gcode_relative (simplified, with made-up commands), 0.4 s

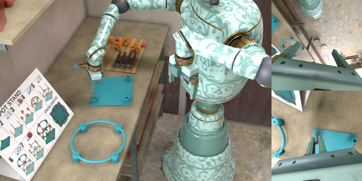R 560 -202 100, 19 -1 -98, -3 -100 0, 12. L 311 253 379, 1 0 -100, -23 97 0, 110. Base. Camera 807 1109 1228, -26 -71 -66, -93 37 -4

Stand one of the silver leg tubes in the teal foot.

T1 G91 G1 X-1.1 Y-0.1 Z9.8 A0.1 B0.3 C0.0 S33.6
